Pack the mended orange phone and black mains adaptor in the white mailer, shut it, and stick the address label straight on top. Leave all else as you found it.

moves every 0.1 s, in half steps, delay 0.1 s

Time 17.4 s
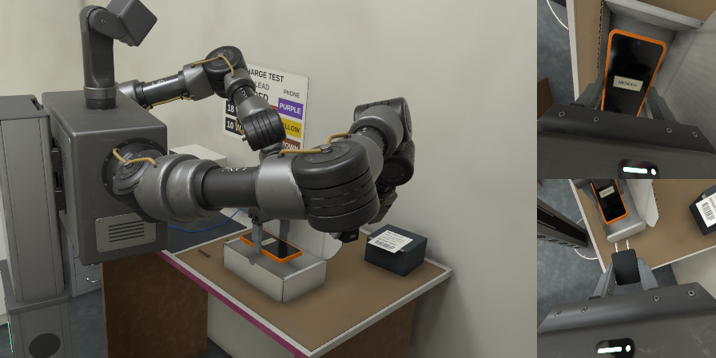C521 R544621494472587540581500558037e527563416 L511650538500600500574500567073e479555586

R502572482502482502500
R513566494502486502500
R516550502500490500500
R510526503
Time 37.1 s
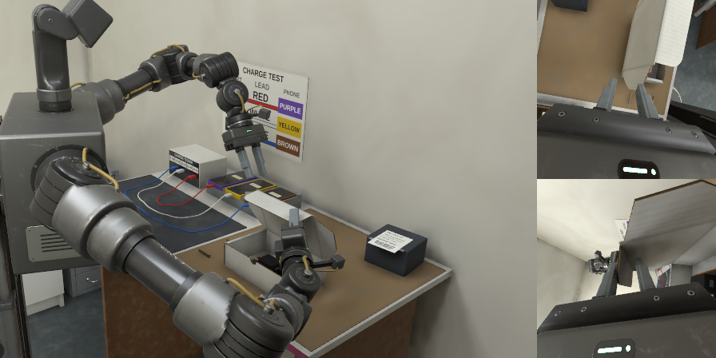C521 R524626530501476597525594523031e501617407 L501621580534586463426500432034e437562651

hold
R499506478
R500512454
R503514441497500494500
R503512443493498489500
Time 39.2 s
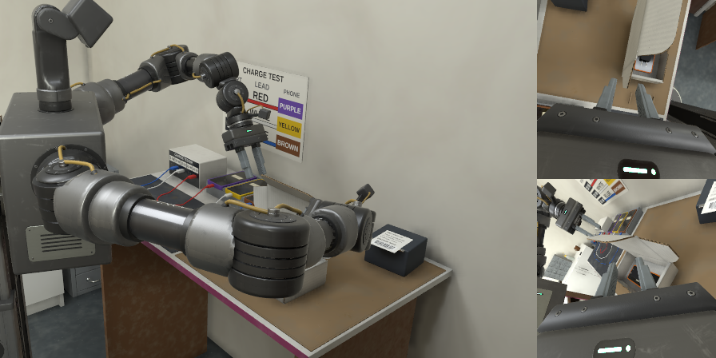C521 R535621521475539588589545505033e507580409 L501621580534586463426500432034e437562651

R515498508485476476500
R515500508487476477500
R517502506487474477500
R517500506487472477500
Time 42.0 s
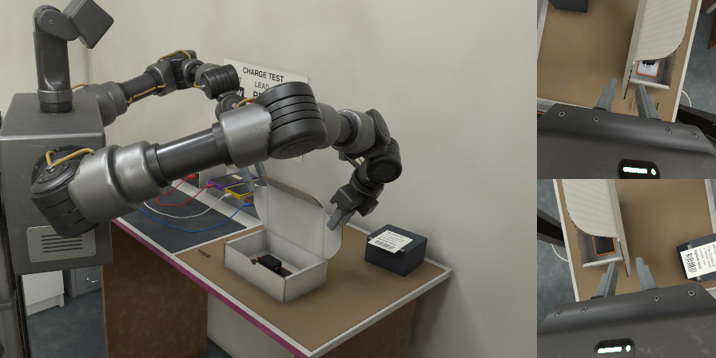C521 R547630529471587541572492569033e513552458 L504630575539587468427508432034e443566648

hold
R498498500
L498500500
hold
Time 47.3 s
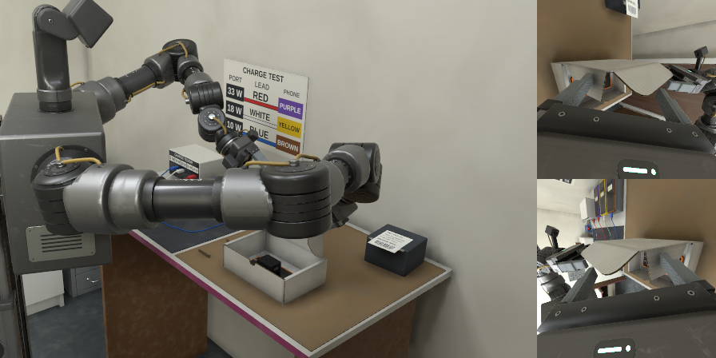C521 R531619535457556571554578470110e517573434 L509619559568556453526422444110e439562649

R508500515478506531492 L511500511471494526492
R508504515473506528500 L513502508473494530500
R508508513471506526491 L513506506476494531491e497506504
R508512513470508518500 L511512507484492530500e505492493
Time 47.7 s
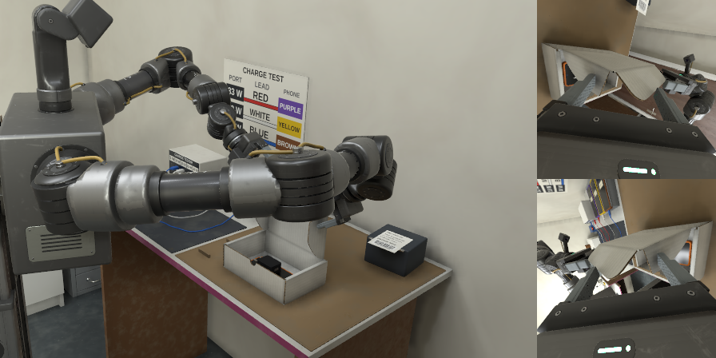C521 R533619537449557564535582454096e518570448 L511619561560558444544418462095e437564652

R507516511469510508490 L509514505494490531490
R505518507468514498500 L508516503504486534500
R503520506465514490490 L506518501510486533490
R500520504464514488500 L504520500514486534500
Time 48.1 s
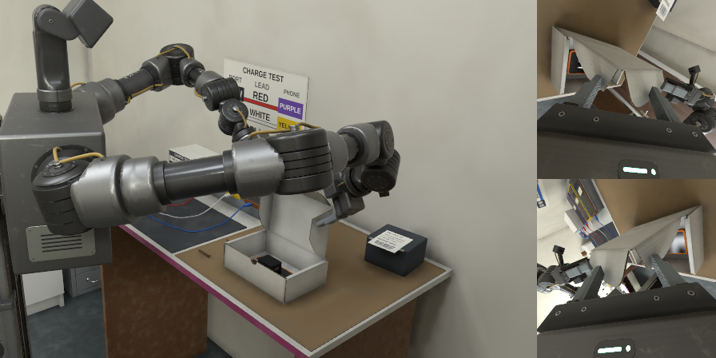C521 R535622539451568554526571435078e517564457 L513622563550569447564430469077e441559646

R498520502468512486500 L500520498516488530500
R482520486486498488500 L484520482514502512500
R461522465506482487500 L463522464513518492500
R452528454516472486500 L452528454514528482500
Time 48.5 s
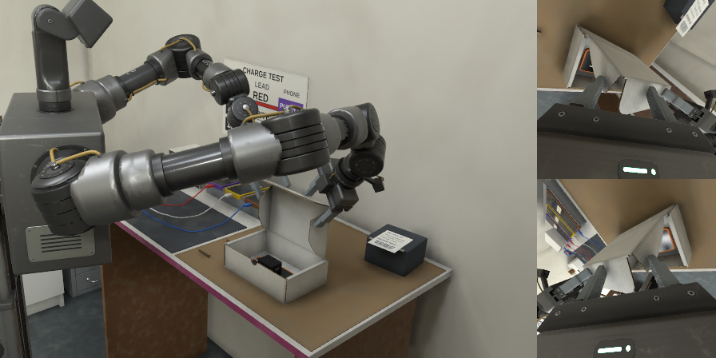C521 R532625537458579544531558425074e516561454 L511625560541579455573442465074e446554639

R454532451518470484500 L452532454516530480500
R456540457516470482500 L454540457516532484500e521502477
R461548463512470480500 L459546463519530488500
R464554466507468477500 L464554466523530491500
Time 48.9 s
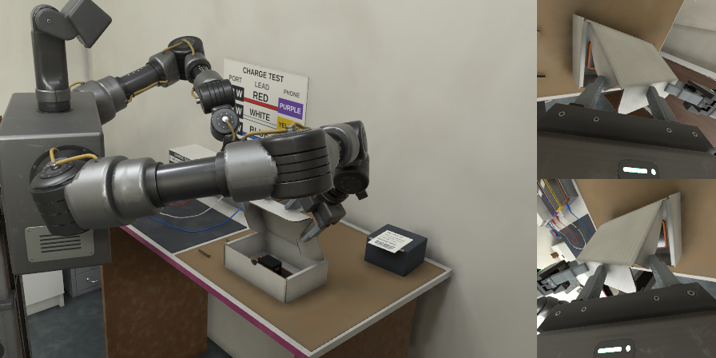C521 R523631527458578546552562441075e516565440 L500631551542578454555438444074e450555636

R468556470505472477500e495500478 L470554471523528493500
R482538482502482484500e497498488 L482538482516518496500
R493516495
L500502500502502502500
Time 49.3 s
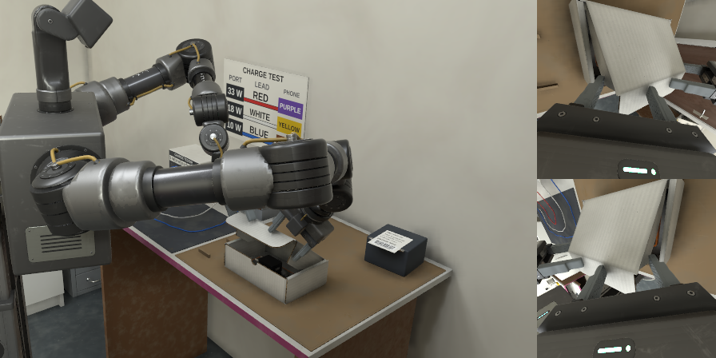C521 R518640522461582542568556454075e515565437 L495640546539582458542443429074e455556630

hold
hold
hold
L491482509
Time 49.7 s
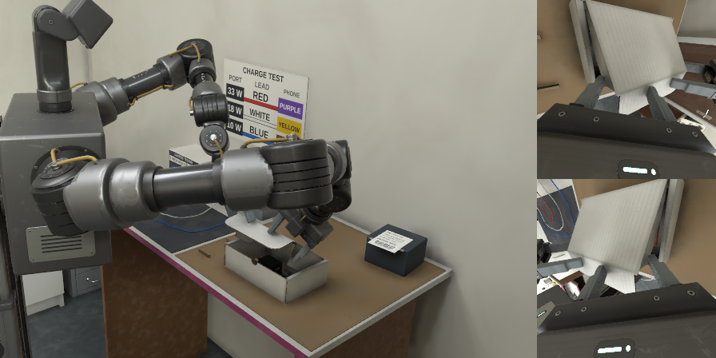C521 R517640522461582542568556454074e515565437 L495640546538582458542444429074e455556630

L482462518500502498500
L484452516503510496500
L491458509507518495500
L502466498511526493500
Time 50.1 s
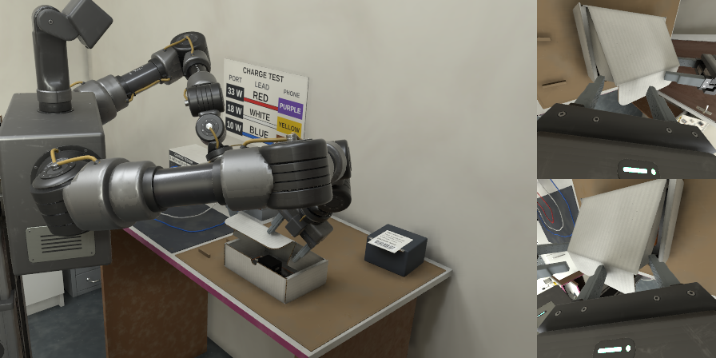C521 R517640522461582542568556453074e515565437 L492630549537582457534445423074e449550633

L509474491513532492503
L512478486513536490500e500476484
L512480486513536490500e504480481
L514482486513536490500e506484481
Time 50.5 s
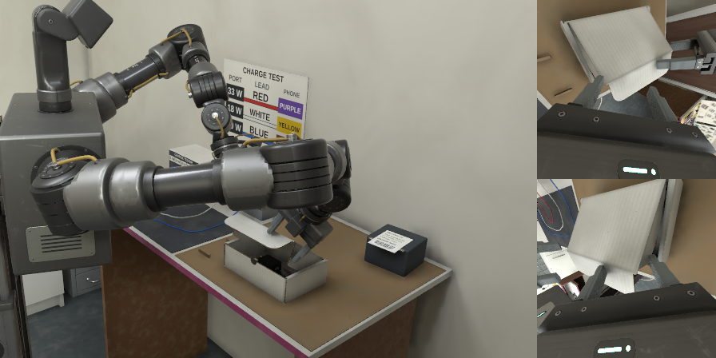C521 R517640522461582542568556453074e516565437 L494626546533584457512451414077e449545630

L512484486511534491500
L512490486511534491500
L512494486511534491500
L512502486511534491500
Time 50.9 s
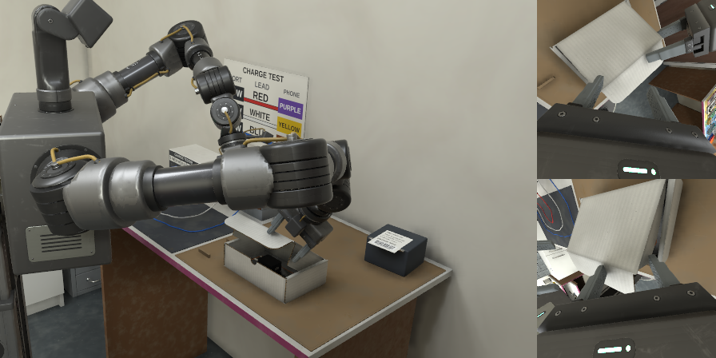C521 R517640522461582542568556453074e516565437 L497624543527586456486458410077e451544626

L512508486509536489500
L512516486509536489500
L510520487509536489503
L510524487509536491500e517506478
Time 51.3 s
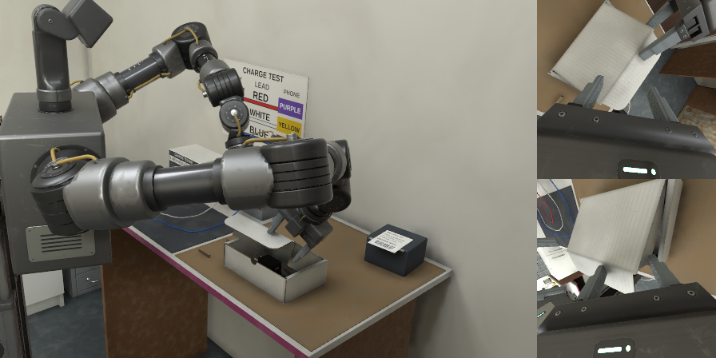C521 R517640522461582542568556453074e516565437 L499627540522587456460467415077e454545623

L513522488507534491500e515504478
L513522488507534489500
L511522489509534489500
L507518491507528491500
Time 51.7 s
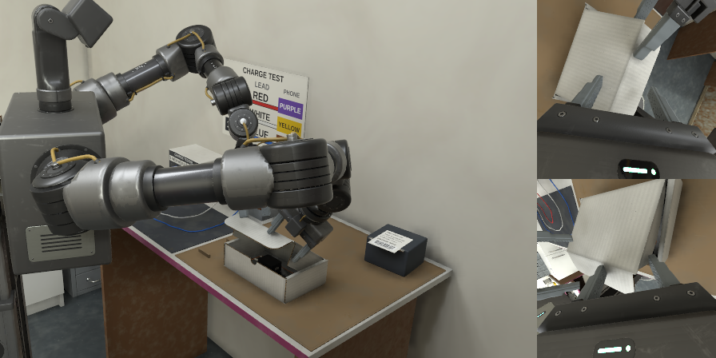C521 R517640522461582542568556453074e516565437 L502632538517588456437475426080e458546618

L505512493503520496500
L504506498502510498500
L502502500
hold
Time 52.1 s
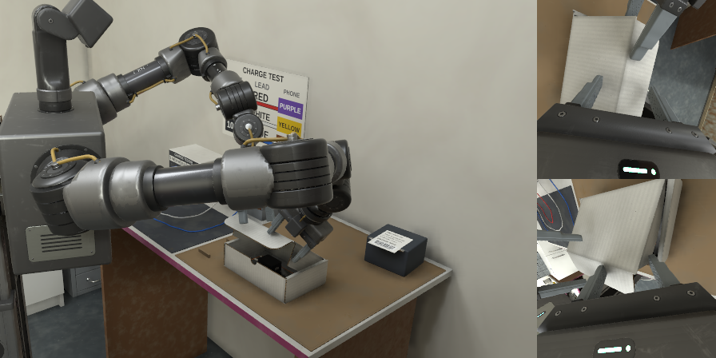C521 R517640522461582542568556453074e516565437 L503633537516588456430478432080e459547616

L500500500500500500500
hold
L500506502
L501516506
R504490498 L501524508
R513472488 L503528510502502500500
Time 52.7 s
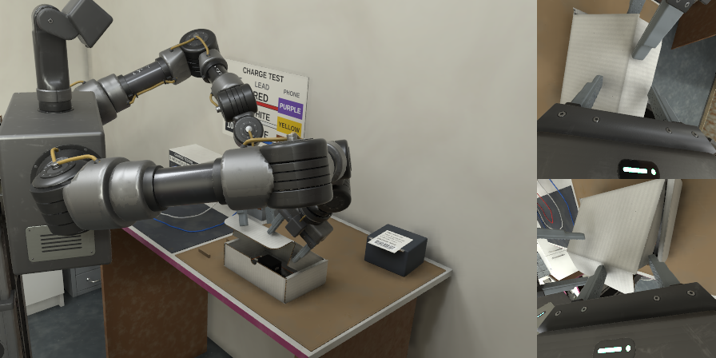C521 R518639522461582541568556453074e515565437 L503637538515588456430478432080e460549616

R523454493498500498500 L501522508
R529448508496502497500
R520468514
hold
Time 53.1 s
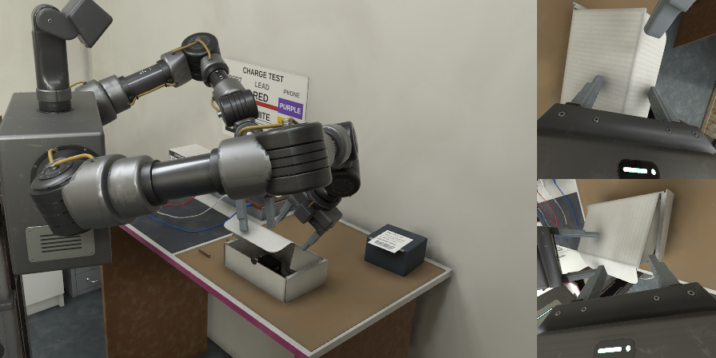C521 R523631522463584540569554451074e514559439 L503639538515589456429479432080e460551617

hold
R500500500 L500502500500500500500
hold
hold
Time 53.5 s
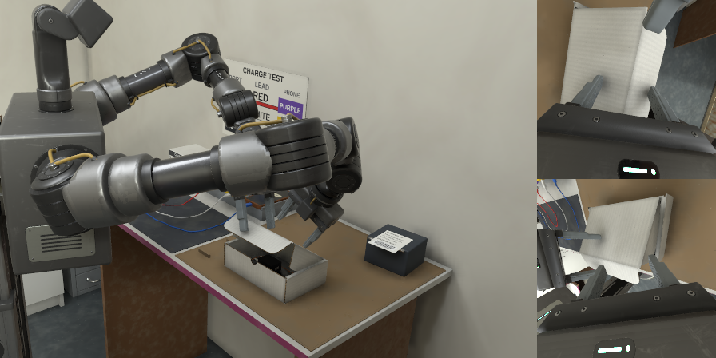C521 R523631523463584540569554451074e514559440 L503639539515589456429479432080e460551617

R508490517498502498500 L500500502
R519480536494504497500 L500502502
R529480553489506495500
R534488564487506494500
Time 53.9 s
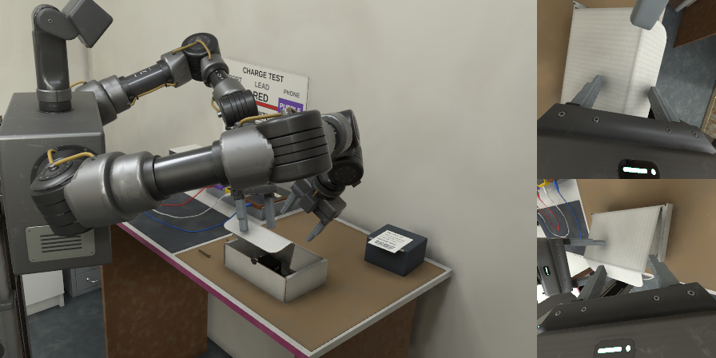C521 R526628529465586538569551448074e514556448 L503639539515589456429479432080e460551617

R534510564485508494500
R532530561485508492500
R531558551487508492500
R528576547487508492500
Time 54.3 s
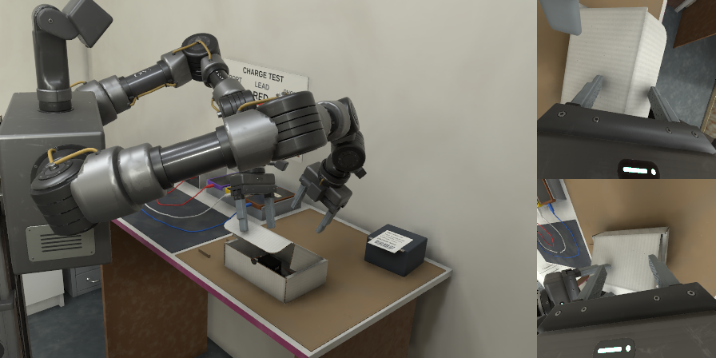C521 R533633541472591530568541439074e514556468 L503639539515589456429479432080e460551617

R526592543487510492500
R523594539487508492500
R514588531489506493500
R503574522493504495500
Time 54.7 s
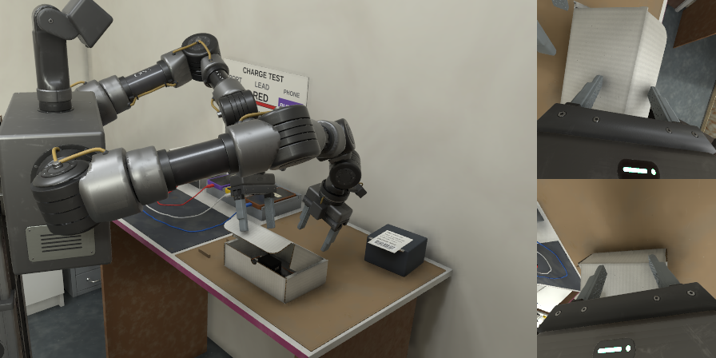C521 R537652550477595523566532432074e513567485 L503639539515589456429479432080e460551617

R492562513
R486550504
R481528492 L497500494
R480508484 L493502493502500498492
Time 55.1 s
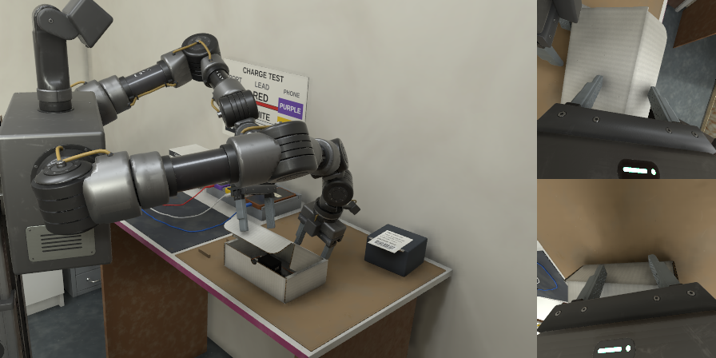C521 R534662550479595522566530431074e514574485 L503639539516589457429479432080e460551617

R486500488 L495504495507502491500
R493498493 L500508500514500484485
L505512505520500479500
L507512507520500479491
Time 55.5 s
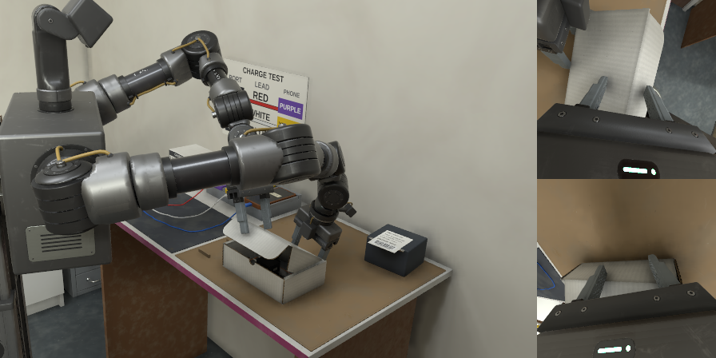C521 R533662549479595522566530431074e515573483 L503641539525590465427494431058e461548613

L509510509518500482500
L511508509516500484494
L511506511514500486500
L511504511511500489500
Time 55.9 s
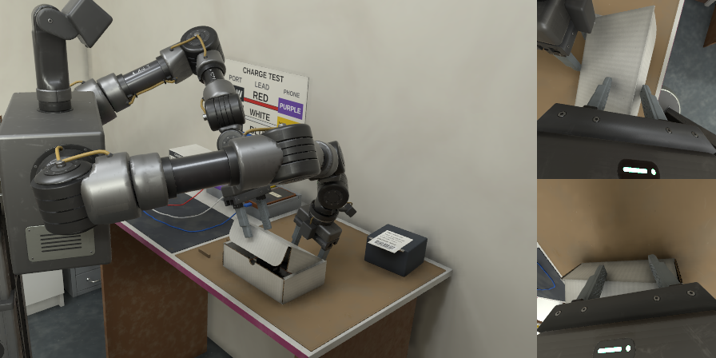C521 R533662549479595522566530431074e515573483 L504642540534590474427507432051e462545607

L509504509507498493500
hold
hold
L504502503502500498495
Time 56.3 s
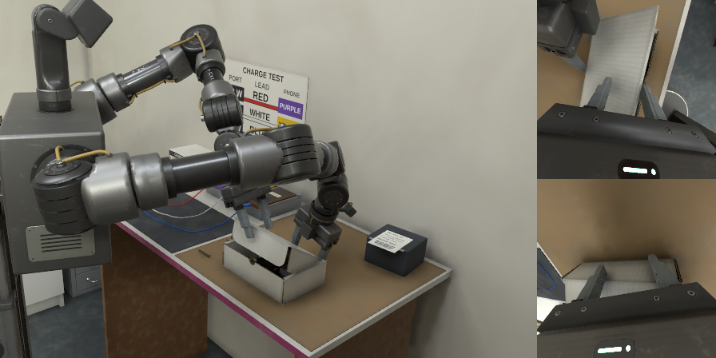C521 R533662549479595522566531431074e515573482 L505642540536590476428511432051e462545606

hold
hold
hold
L502504502
L500512498509500491500
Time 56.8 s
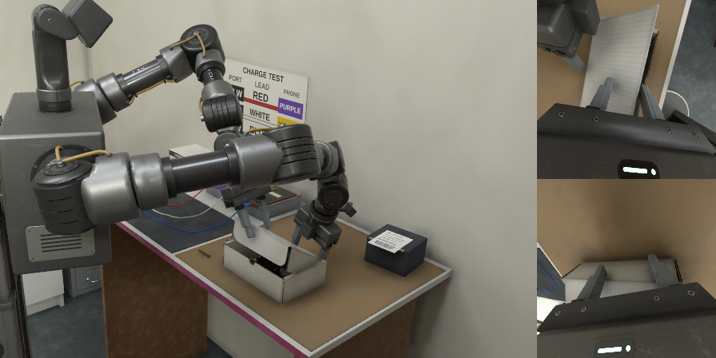C521 R533662549479595522566531431074e515573482 L505642540537590476428512432046e462545606

L498520496516500484500
L495524495520500479500
L495526495520498479500e515496426
L496528497520498479500e514500418
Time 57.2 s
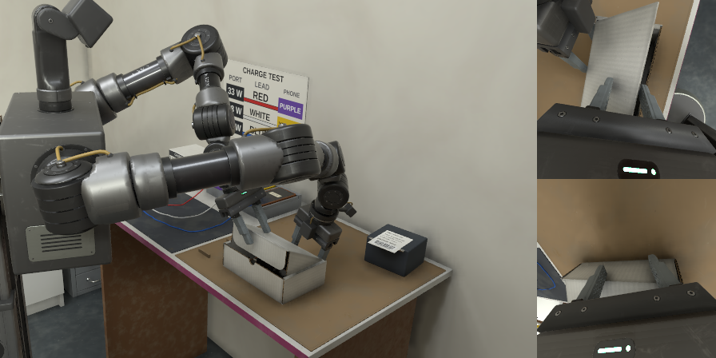C521 R533662549479595522566531431074e515573482 L504647539550586489431531434046e465544594

L498526496518500482500e512504422
L498518498513500488500e508506449
Le503504479
hold
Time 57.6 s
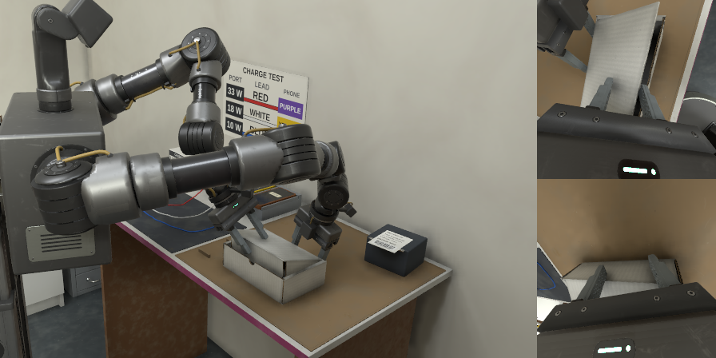C521 R533662549479595523566531431074e515573482 L503649539556583495434541437046e466545583

hold
L496500497489500511512
L489498489479500523525
L484496488473502530500
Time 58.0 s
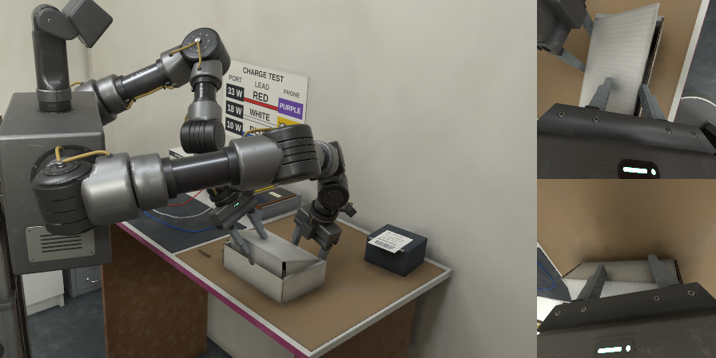C521 R533662549479595522566531431074e515573482 L502649538550586489431531434063e466545590

R500498500 L484494488475502527513
R508478499500500500500 L489494489484502516500
R518460496500502500500 L493500493
R526456495502512498500 L493516493
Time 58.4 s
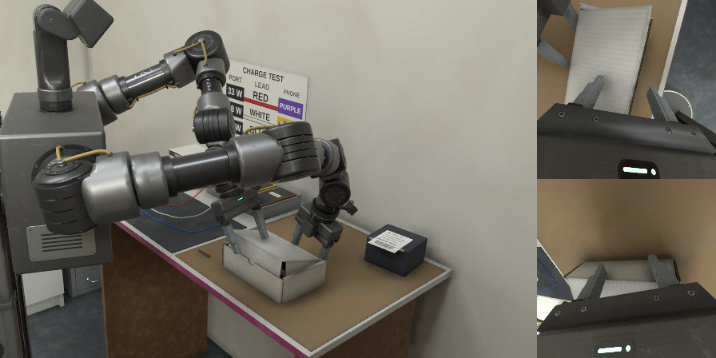C521 R535657549479595522565530430074e515571483 L500649536539589478428515433076e465548599

R532462496504522498497 L493532491
R536476498505530495500 L493542493e515528488
R538484497507534493497 L495542495e515528490
R534490498507536493500 L498528498e510520497
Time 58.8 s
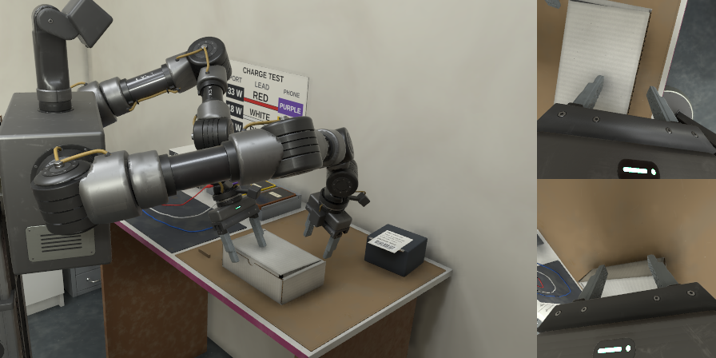C521 R543652548489595530549531419070e516569477 L499656535539589478428515433076e468553597

R536490496507538495500 L498508498498500502500
R536492498507538495500 L496488500
R538490497507536495496 L495466509
R534488498509536495500 L488446534
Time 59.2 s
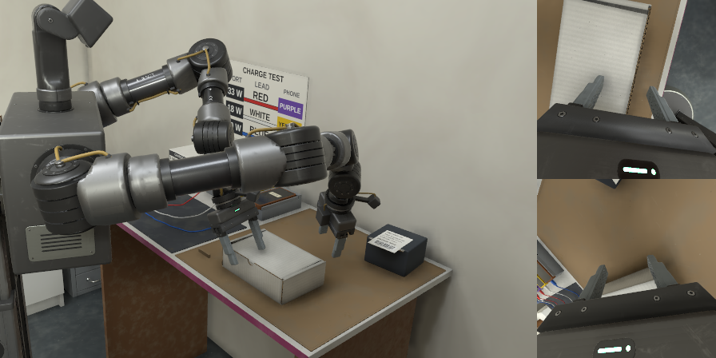C521 R551650547501593536527535410066e517570471 L498651536538590478427514433076e467551599

R532486498512536497500 L475440560
R534486498512536497500 L466444579e445450577
R534490500514536496497 L463448589
R536490498514534498500 L463452591
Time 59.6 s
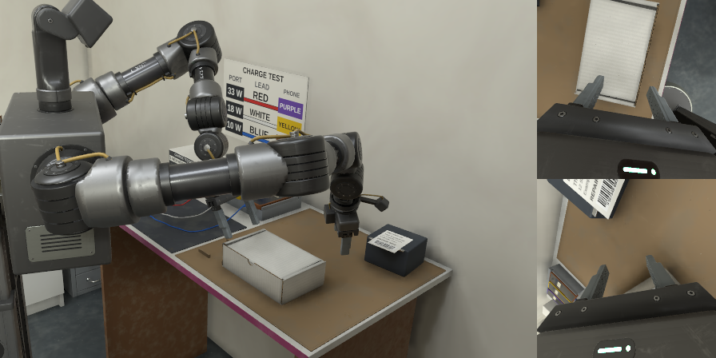C521 R557648547514589543504543410063e519573464 L491640553538589477427514433076e456540614

R536488498514534498500e503508475 L463452591
R534488498516534498500e503508477 L463454589
R532488498518534498497e503510475 L464454585
R534488496518534500500 L470464570
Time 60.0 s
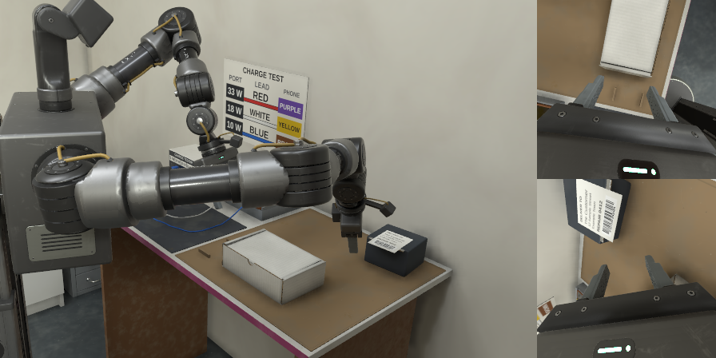C521 R564645547524585547485552416060e519575459 L484631569538589477427514433076e439535634

R536488496518532500500 L480474551
R538488495520532500500 L491486527
R538488495522532499496
R533488494522532501500
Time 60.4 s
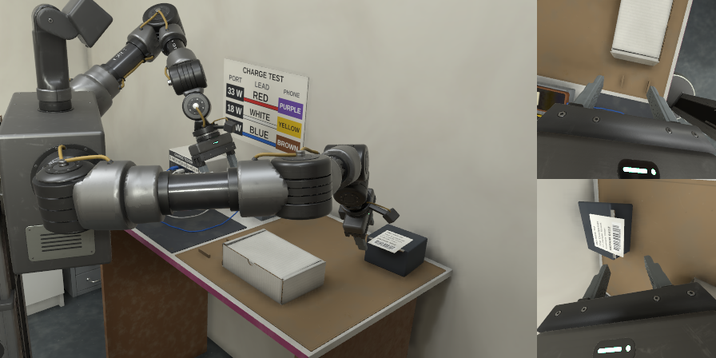C521 R571643546536578552466563430056e520579455 L482627576538590477427514433076e431535640

R533488494520530501500 L500500498
R526490497516524500500
R518492498512518499500
R510494501
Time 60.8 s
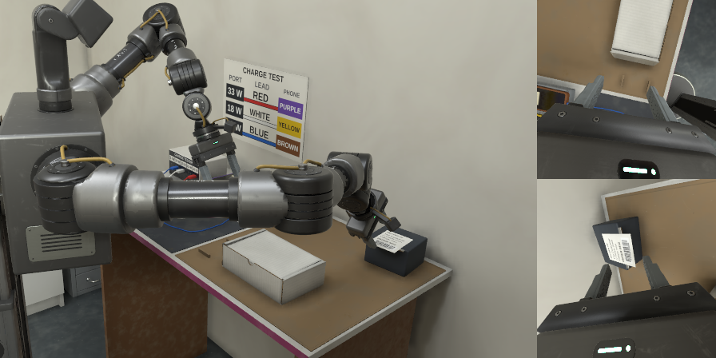C521 R577641545545571554455570445056e520582452 L482627576538590477427514433076e431534640

hold
R500500500500500500500
hold
hold
R505512509
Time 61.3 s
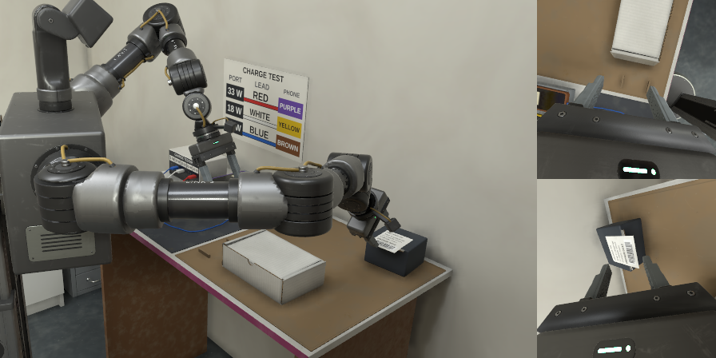C521 R578640545546571554454571446056e520582452 L482627576538590477427514433076e431534640

R512524519
R517530524
R519528526
R519528522500502500500
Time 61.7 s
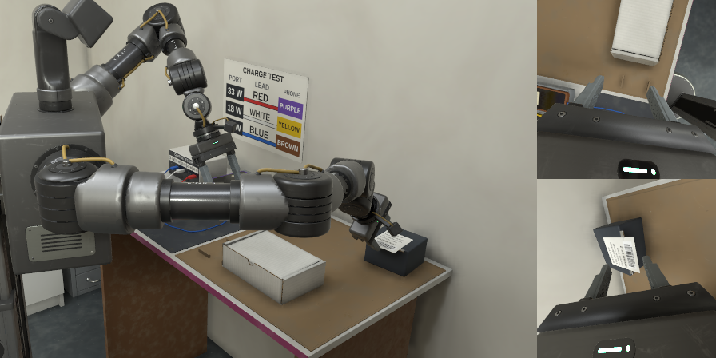C521 R581647550546571554454570446056e520586458 L482628576538590477427514433076e431534640

R514524518
R509512511
R502506504
hold
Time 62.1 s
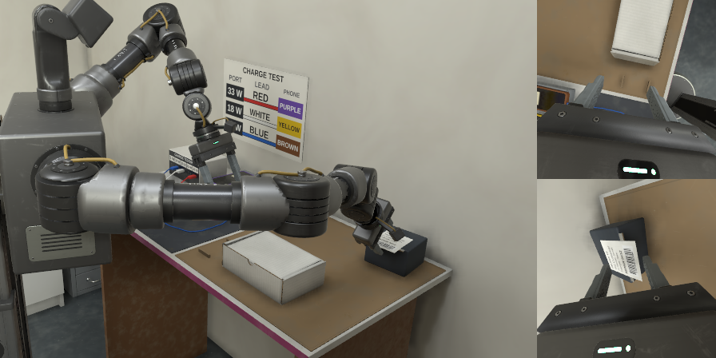C521 R583649552546571553453571447056e520588462 L482628576538590477427514433076e431534640

R498500500500500500460
R500498500500500500460
R500498500500500500460
R500500500500500500460
